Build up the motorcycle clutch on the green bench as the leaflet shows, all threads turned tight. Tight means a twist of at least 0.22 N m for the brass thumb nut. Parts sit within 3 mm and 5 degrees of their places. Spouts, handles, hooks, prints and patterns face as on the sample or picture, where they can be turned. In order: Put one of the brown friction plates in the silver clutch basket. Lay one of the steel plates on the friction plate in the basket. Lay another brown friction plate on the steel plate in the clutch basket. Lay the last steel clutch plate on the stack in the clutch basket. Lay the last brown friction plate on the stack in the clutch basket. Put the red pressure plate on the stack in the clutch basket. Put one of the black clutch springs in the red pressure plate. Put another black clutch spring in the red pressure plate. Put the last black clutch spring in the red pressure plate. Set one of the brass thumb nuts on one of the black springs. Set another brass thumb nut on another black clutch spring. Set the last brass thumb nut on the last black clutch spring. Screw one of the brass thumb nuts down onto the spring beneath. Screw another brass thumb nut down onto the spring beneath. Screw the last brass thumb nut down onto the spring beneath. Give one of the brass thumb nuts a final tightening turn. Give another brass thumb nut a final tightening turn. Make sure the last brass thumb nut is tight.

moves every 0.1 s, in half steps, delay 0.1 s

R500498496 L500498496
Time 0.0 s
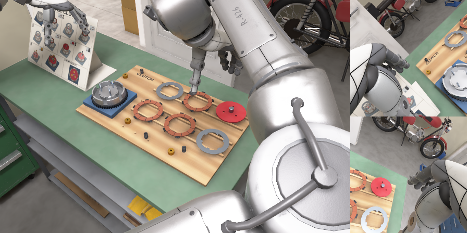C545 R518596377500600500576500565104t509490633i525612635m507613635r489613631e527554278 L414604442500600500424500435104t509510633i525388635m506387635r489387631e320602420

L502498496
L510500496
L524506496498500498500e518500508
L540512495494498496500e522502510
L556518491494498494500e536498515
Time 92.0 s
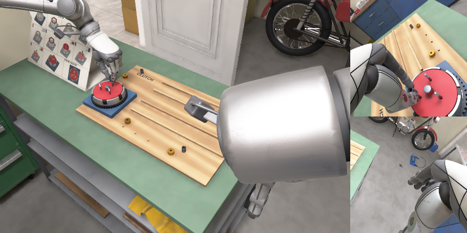C545 R536589304500600500576500565104t509490633i525612635m507613635r489613631e518550201 L443640436502600499416502555001t516463634i517439635m507451567r489453560e342567429

L498522498t499490497
L498522498t499490497
L500516500t499490497
Lt499490497
Lt499490497
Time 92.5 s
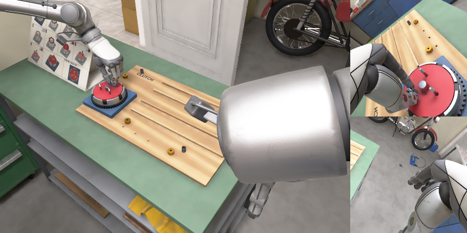C545 R536589304500600500576500565104t509490633i525612635m507613635r489613631e518550201 L443645436502600499416502555001t516463634i517439635m507451567r489453560e343569429

Lt499490497
Lt499490497
L498498498t499495498i501505498
Lt500499500i500501500
Lt500501500i500499500
hold
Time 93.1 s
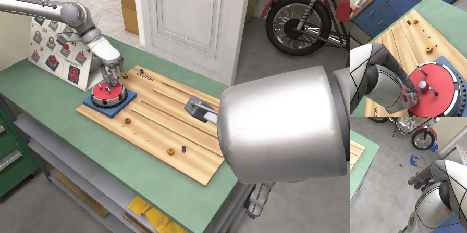C545 R536589304500600500576500565104t509490633i525612635m507613635r489613631e518550201 L442645436502600499416502555003t516464634i517438636m507451567r489453560e343568429

Lt500501500i500499500
Lt500501500i500499500
Lt499503500i499496500
Li499497500
Lt500502500i500496500m500500502r500501503
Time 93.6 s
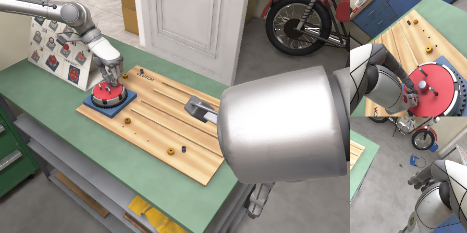C545 R536589304500600500576500565104t509490633i525612635m507613635r489613631e518550201 L442645436502600499416502555008t516467634i517435636m507451567r489453560e343568429

Li500497500m500503505r500501505
L498490498t500499500m500500506r500501506
L498474498m500503506r500501506
L504460504500488500500t500501500i500499500m499500507r500501505
L510452516500470500500r500502504
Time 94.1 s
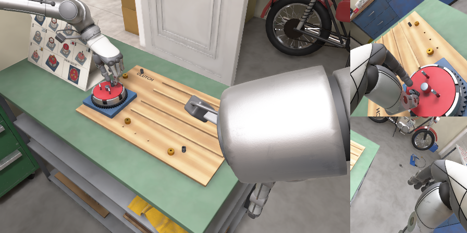C545 R536589304500600500576500565104t509490633i525612635m507613635r489613631e518550201 L443640437502600499414502552008t516467634i517431636m507454575r489455568e342566429

L517462532500454500500m500499504r500502503
L525480546500446500500i499500500r500501502
L531498555500442500500m500499502e518488502
L533508557502440500500
L533512557502438500500
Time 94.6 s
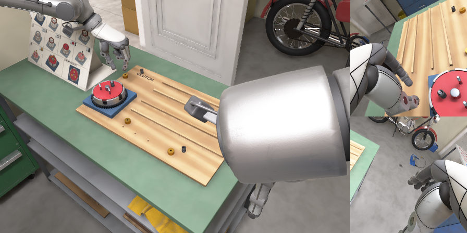C545 R537589304500600500576500565104t509490633i525612635m507613635r489613631e518550201 L450636449501600499400501505010t516468634i516431636m507453580r489457571e343562429

L531514555502438500500
L531516555502440500500
L531518555504440500500
L531520555504440500500
L531522553502440500500
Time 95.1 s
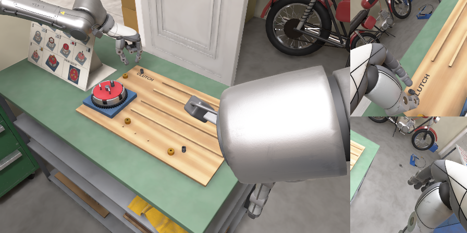C545 R536589304500600500576500565104t509490633i525612635m507613635r489613631e518550201 L459641464500600499413500451010t516468634i516431636m507453580r489457571e353568431

L527526547502444500500
L519532534502450500500
L510534520502464500500
L502532508502482500500
L500522502e514512500
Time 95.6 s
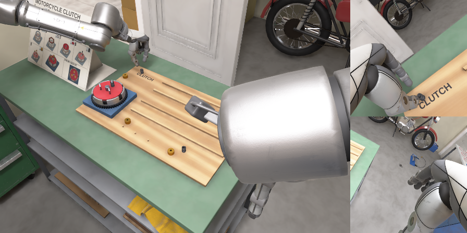C545 R537589304500600500576500565104t509490633i525612635m507613635r489613631e518550201 L464649472500600499437500422010t516468634i516431636m507453580r489457571e362576432

hold
hold
L498498498
hold
L498504498
L496514498
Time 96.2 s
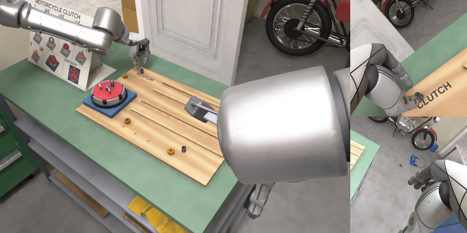C545 R536589304500600500576500565104t509490633i525612635m507613635r489613631e518550201 L464651472500600500437500422010t516468634i516431636m507453580r489457571e363576432

L496522498
L496524500502502500500
L498520500
L498516500500500500500
L498510498
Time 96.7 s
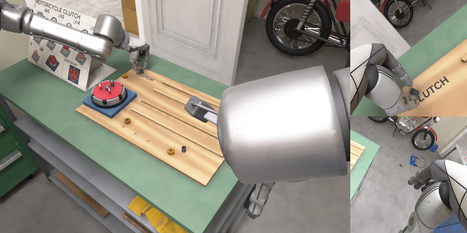C545 R536589304500600500576500565104t509490633i525612635m507613635r489613631e518550201 L463657472500600500437500423010t516468634i516431636m507453580r489457571e363580432

hold
L500498498
Lt500499500i500503500
Lt501496500i501506500
Li501506500
Lt501496501i501506500
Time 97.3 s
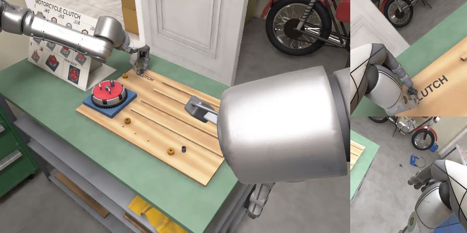C545 R537589304500600500576500565104t509490633i525612635m507613635r489613631e518550201 L463657472500600500437500423005t516465634i517436636m507453580r489457571e363580432

Lt501497501i501506500
Lt500498500
Lt500496498i500505498m500500499r500500499
Lt501491496i501508496m500500497r500500497
Lt501487495i501511495
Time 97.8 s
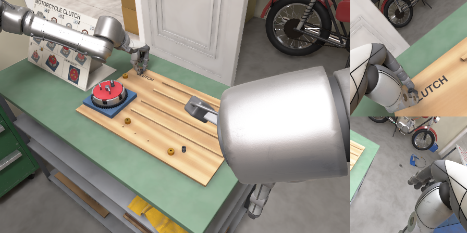C545 R537589304500600500576500565104t509490633i525612635m507613635r489613631e518550201 L463657472500600500437500423002t516464634i517439636m507452579r489456570e363580432

Lt501488496m500500497r500500497
Lt501490497i502511496m500500497r500500497
Lt501490497m500500497r500500497
Lt501490497m500500497r500500497
L498496500t501490497m500500497r500499497
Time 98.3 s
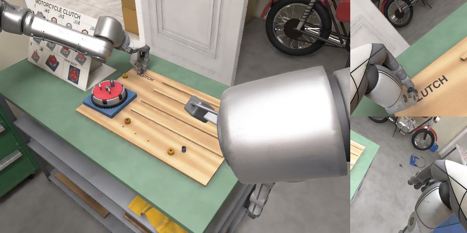C545 R536589304500600500576500565104t509490633i525612635m507613635r489613631e518550201 L463657472500600500437500423001t516463634i517439635m507452575r489456566e363580432

L498486500t501490497m500500497r500499497
L498474498t501490497m500500497r500499497
L494458490500504500500t501490497m500500497r500499497
L490448482500508500500t501490497m500500497
L481446462500512500500t501490497m500500497r500499499
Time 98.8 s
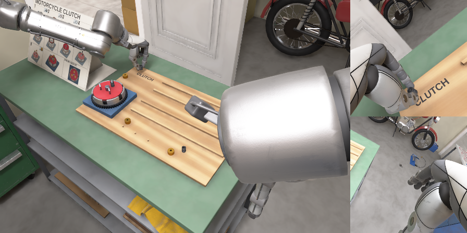C545 R537589304500600500576500565104t509490633i525612635m507613635r489613631e518550201 L463649470500600500435500424001t516463634i518439635m507452570r489455561e360576432

L471450437500518500500t501490497m500499497r500499499e456458495
L462456419500522500500t501490497
L456460407498522502500t501490497
L458464405498522502500t501490497
L460468411498522500500t501490497
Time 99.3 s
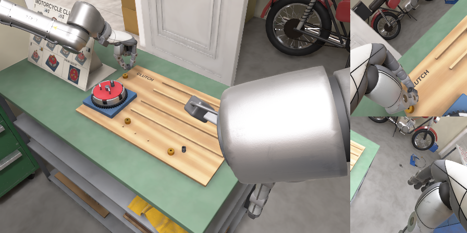C545 R536589304500600500576500565104t509490633i525612635m507613635r489613631e518551201 L453638450500600501422501438002t516463634i518439635m507451567r489454560e345567429

L462472419498520500500t501490497
L465476427498518502500t501490497
L469482433498516502500t501490497
L473488441498514500500t501490497
L477498452498512500500t501490497e482490494
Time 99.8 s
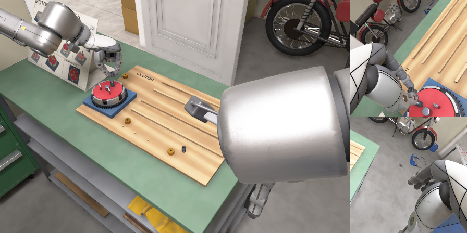C545 R536589304500600500576500565104t509490633i525612635m507613635r489613631e518551201 L444632431500600501413501451002t516463634i518439635m507451567r489454560e334562426

L483510464498510502500t501490497e492494498
L490518480t501490497
L496522492498502500500t501490497
Lt501490497
L498504500t501490497
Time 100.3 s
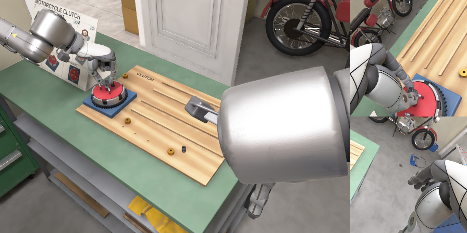C545 R537589304500600500576500565104t509490633i525612635m507613635r489613631e518550201 L442636426500600500411500455002t516463634i518439635m507451567r489454560e333563426

Lt501490497
Lt501490497
Lt501490497
L500502498502500498500t501490497
L500504498502500496500t501490497
L500508498502500496500t501490497
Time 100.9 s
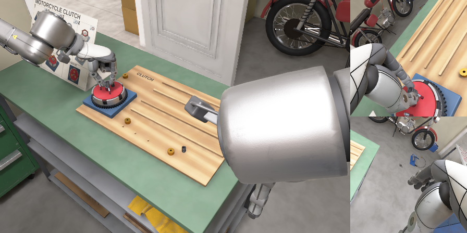C545 R537589304500600500576500565104t509490633i525612635m507613635r489613631e518550201 L442637426501600501411502455002t516463634i518439635m507451567r489454560e333564426

L498508500t501490497
L498508500t501490497
L498506498t501490497
L500504498t501490497
Lt501490497
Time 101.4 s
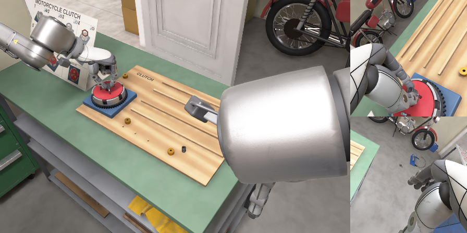C545 R536589304500600500576500565104t509490633i525612635m507613635r489613631e518550201 L442639426502600501411503455002t516463634i518439635m507451567r489454560e333565426

Lt501490497
Lt501490497
L498500498t501490497
L498510498t501490497
L498522500t501490497
L498524500t501490497
L498520498t501490497
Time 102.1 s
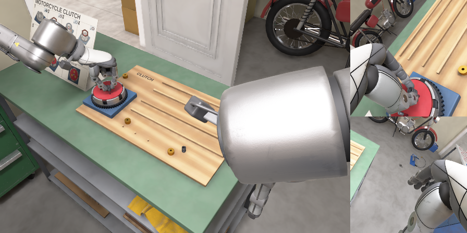C545 R536589304500600500576500565104t509490633i525612635m507613635r489613631e518550201 L442643426502600501411502455002t516463634i518439635m507451567r489454560e333567427

L498510498t501490497
Lt501490497
Lt501490497
Lt501490497
Lt500492498i501508497
Lt500497499i500503499
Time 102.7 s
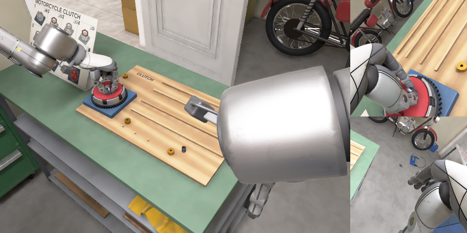C545 R536589304500600500576500565104t509490633i525612635m507613635r489613631e518550201 L442645426502600501411503455002t516463634i517439635m507451567r489454560e334568427

Lt500501500i500499500
hold
Lt500501500i500499500
Li500499500
Lt500502500i500498500
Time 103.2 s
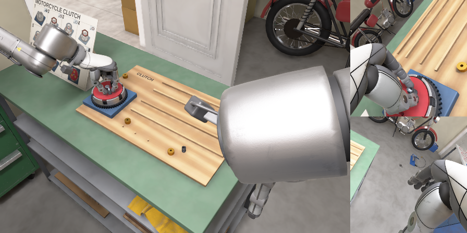C545 R536589304500600500576500565104t509490633i525612635m507613635r489613631e518550201 L442645426502600501411503455005t516465634i517437635m507451567r489454560e334568427

Li500498500
Lm500500501r500500501
Li499497500m500500502r500502505
L500496500i499497500m500501504r500501506
L500482500m500502508r500501506
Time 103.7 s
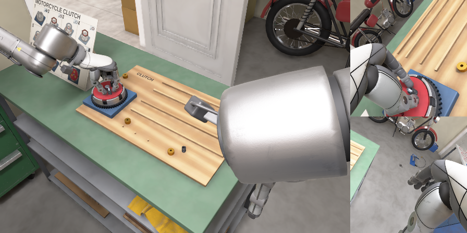C545 R536589304500600500576500565104t509490633i525612635m507613635r489613631e518550201 L442645426502600501411503455008t516466634i517434635m507451569r489455564e334568427

L502464496500498500500t500501500i500497500m500501505r500501506
L514452486500492500500t500502501i500498500m500502505r500501505
L531450471500486500500m500501504
L557468449500478500500m500501504e584504520
L579490434500472502500
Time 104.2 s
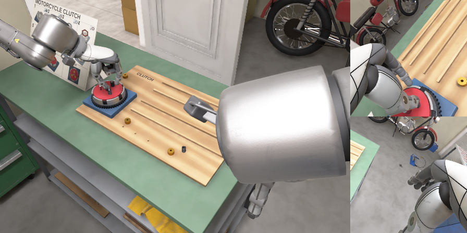C545 R536589304500600500576500565104t509490633i525612635m507613635r489613631e518550201 L449635420502600501416502446010t515468635i517431636m507454578r489456571e342566429

L593506424500468502500m500499502
L598512420500468500500
L598514416500468500500e670536493
L598514416500466500500e672526477
L594514420500468500500e661526463
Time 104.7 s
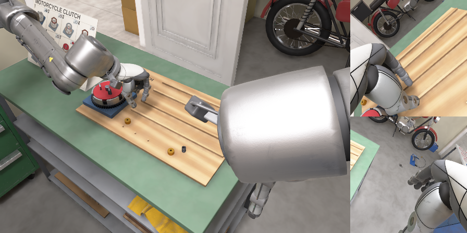C545 R537589304500600500576500565104t509490633i525612635m507613635r489613631e518550201 L475638399501600501436501423011t515468635i517431636m507453580r489456571e385575429

L589514424500470500500e651528451
L581516430500472500500e631528443
Re504504504 L573512437500474500500e611522440
L561514445500478500500e591518444
L553516453500482498500
